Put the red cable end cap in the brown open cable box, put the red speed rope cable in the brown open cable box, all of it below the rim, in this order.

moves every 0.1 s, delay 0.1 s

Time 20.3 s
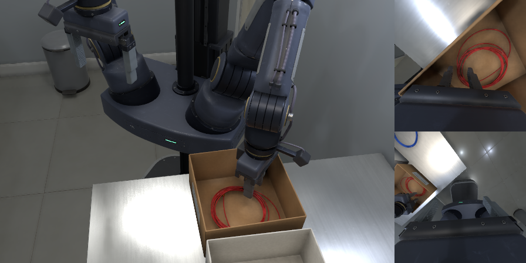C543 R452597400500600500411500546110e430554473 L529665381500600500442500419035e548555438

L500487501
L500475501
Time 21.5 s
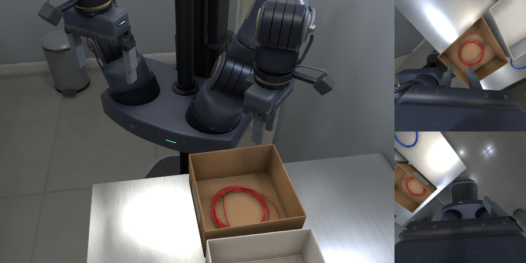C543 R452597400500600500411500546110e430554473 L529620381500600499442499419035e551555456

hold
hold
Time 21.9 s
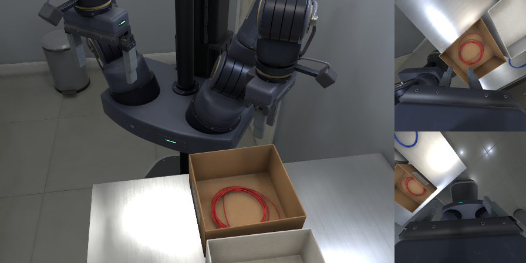C543 R452597400500600500411500546110e430554473 L529618381500600500442500419035e551555456

hold
hold
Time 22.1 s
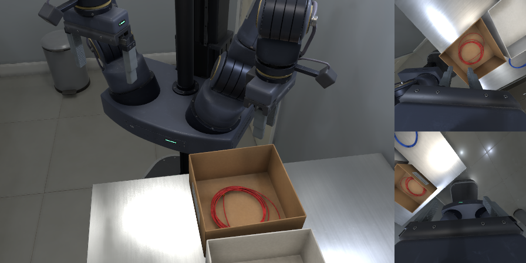C543 R452597400500600500411500546110e430554473 L529618381500600500442500419035e551555456

hold
hold
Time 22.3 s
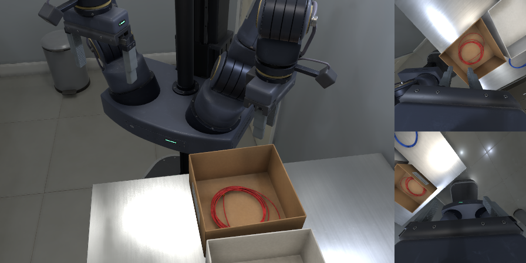C543 R452597400500600500411500546110e430554473 L529618381500600500442500419035e551555456

hold
hold
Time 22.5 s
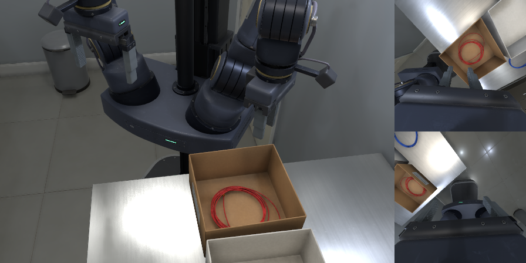C543 R452597400500600500411500546110e430554473 L529618381500600500442500419035e551555456

done
